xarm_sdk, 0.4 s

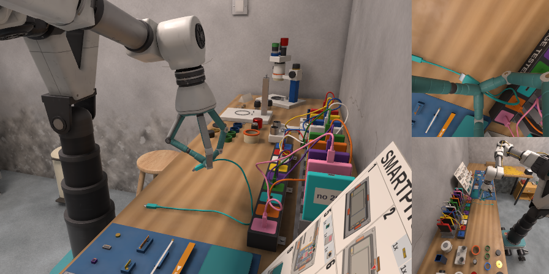R 462 -169 88, 16 1 -99, 99 -6 16, 0, tips 0 -6 163, 6 1 168, -7 1 168. Base. Camera 611 -766 409, -23 90 -36, 97 25 -1
arm.set_servo_cartesian([461.6, -169.3, 87.6, 170.7, -1.2, 87.0])
arm.set_gripper_position(0)
arm.move_thumb(0.0, -5.6, 163.0)
arm.move_index(6.0, 0.6, 167.8)
arm.move_middle(-7.1, 1.1, 167.5)
base.move(0.0, 0.0, 0.0)

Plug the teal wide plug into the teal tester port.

arm.set_servo_cartesian([541.4, -164.8, 94.4, 150.4, -2.3, 86.6])
arm.move_thumb(0.0, -2.0, 161.5)
arm.move_index(-7.9, -4.2, 159.5)
arm.move_middle(5.8, -3.7, 160.2)
base.move(0.0, 0.1, 0.0)
